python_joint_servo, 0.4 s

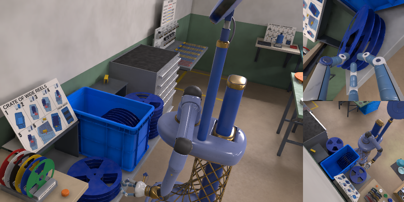R joints -101 110 -11 70 -74 68 -2, 302 350 83, 98 0 -20, -20 1 -98, 22, tips 0 -20 147, 16 9 147, -16 9 147. Torso joints 591. Base. Camera -183 1425 1293, 29 -83 -47, -92 -37 10
arm.servo_j([-1.765, 1.922, -0.197, 1.216, -1.295, 1.189, -0.042])
arm.gripper.move(0.022)
arm.move_thumb(0.000, -0.020, 0.147)
arm.move_index(0.016, 0.009, 0.147)
arm.move_middle(-0.016, 0.009, 0.147)
torso.move(0.591)
base.move(0.000, 0.000, 0.000)

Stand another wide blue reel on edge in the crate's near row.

arm.servo_j([-1.718, 1.931, -0.243, 1.211, -1.324, 1.145, -0.040])
arm.gripper.move(0.005)
arm.move_thumb(0.000, -0.010, 0.147)
arm.move_index(0.008, 0.005, 0.147)
arm.move_middle(-0.008, 0.005, 0.147)
